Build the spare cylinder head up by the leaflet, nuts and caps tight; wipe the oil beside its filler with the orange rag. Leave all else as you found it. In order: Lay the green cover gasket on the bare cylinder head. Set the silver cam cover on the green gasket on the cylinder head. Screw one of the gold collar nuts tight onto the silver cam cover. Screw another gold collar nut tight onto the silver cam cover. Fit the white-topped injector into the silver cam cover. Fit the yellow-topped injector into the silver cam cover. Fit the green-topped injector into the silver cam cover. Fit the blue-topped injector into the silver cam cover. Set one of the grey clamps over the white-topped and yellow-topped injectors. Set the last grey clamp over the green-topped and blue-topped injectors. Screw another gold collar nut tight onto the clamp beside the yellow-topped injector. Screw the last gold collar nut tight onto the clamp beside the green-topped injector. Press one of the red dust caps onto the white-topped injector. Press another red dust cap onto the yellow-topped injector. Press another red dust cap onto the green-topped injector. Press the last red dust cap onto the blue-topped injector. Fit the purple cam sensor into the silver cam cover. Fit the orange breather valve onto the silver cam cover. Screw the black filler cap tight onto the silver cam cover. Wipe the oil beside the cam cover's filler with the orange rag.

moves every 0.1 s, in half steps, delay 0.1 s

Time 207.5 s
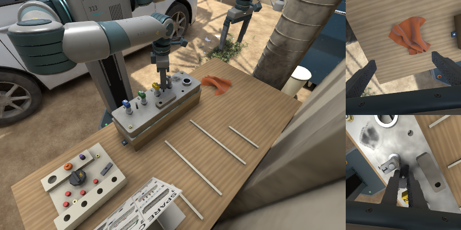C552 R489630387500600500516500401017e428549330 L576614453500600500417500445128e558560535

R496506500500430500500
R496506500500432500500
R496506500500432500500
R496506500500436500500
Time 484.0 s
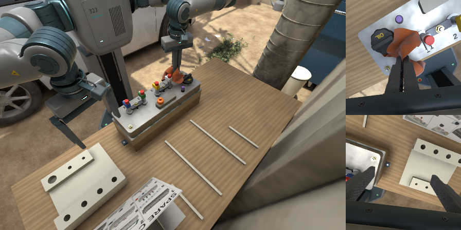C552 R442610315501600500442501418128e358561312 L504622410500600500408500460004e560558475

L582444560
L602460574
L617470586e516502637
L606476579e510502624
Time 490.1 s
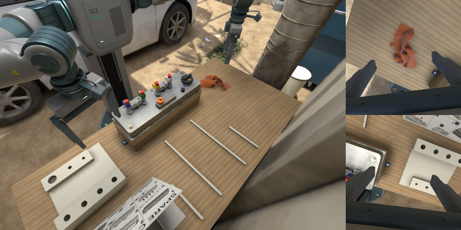C552 R442610315501600500442501418128e359562312 L572625445500600499482500402128e560566529

hold
hold
hold
hold
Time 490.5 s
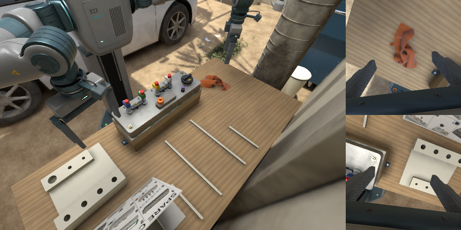C552 R442610315501600500442501418128e359562312 L572625445500600500482500402128e560566529

hold
hold
hold
hold
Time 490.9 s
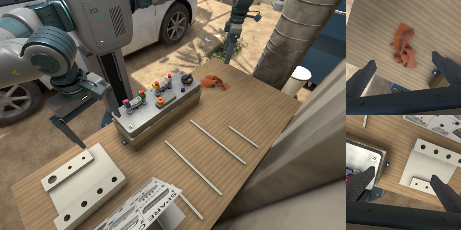C552 R442610315501600500442501418128e359562312 L572626445500600500482500402128e560566529

done
